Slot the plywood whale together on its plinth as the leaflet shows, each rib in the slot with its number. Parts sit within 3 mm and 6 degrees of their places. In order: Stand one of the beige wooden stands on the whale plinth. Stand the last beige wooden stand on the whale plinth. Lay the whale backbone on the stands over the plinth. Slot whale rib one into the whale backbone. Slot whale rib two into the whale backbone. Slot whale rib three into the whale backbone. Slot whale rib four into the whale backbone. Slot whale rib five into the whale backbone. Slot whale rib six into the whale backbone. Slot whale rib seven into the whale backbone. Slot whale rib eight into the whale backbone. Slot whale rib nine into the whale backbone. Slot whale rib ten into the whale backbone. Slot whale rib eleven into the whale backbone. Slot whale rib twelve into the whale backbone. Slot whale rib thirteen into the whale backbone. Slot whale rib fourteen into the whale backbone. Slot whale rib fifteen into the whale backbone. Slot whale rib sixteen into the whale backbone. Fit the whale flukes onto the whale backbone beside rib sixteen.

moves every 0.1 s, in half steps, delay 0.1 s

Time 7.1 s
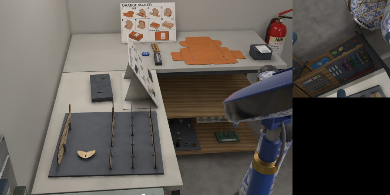C532 R617708522499600499416499446142t500418647i571541647m429541647e601642443

hold
R500496500
R500486500e500486500
R500474500e500472500
R500464500e500462500
R500452500e500460500
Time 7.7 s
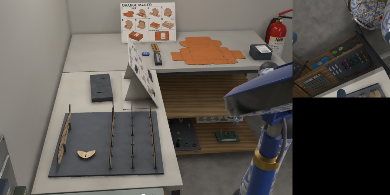C532 R617704522499600499416499446142t500418647i571541647m429541647e601639443

R500448500e500458500
R500452500e500458500
R500458500e499458502
R500460500e499458502
R500460500e500458500
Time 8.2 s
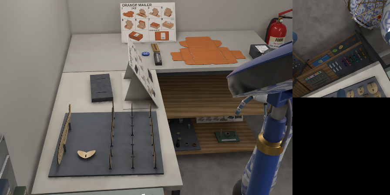C532 R617691522499600499416499446142t500418647i571541647m429541647e601628443

R500458500e500458500
R500460500e500458500
R500460500e500458500
R500458500e500458500
R500458500e500458500
